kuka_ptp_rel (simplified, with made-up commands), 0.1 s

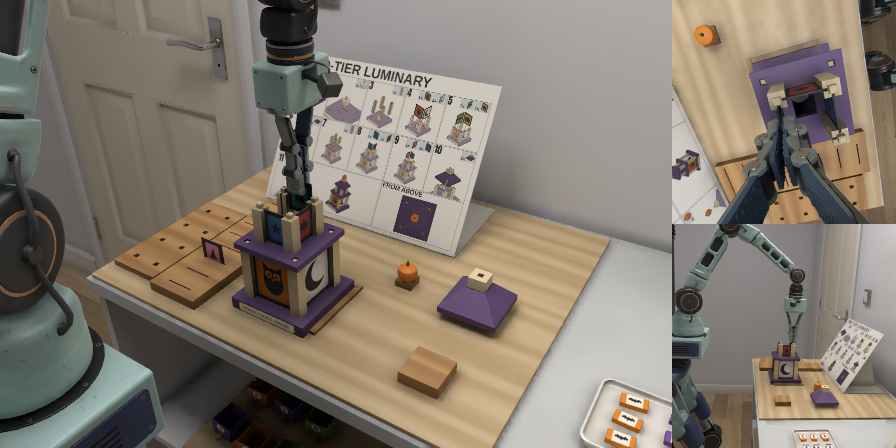R joints -17 23 -18 107 9 52 -95, 489 22 1011, 0 0 -100, -100 -1 0, 1. Torso joints 388. Base. Camera -156 -507 1447, 69 50 -53, 57 -82 -3

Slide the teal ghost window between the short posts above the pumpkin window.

PTP_REL {A1 0.05, A2 0.74, A3 -0.03, A4 0.39, A5 0.49, A6 -1.05, A7 -0.44}
GRIP(0.0)
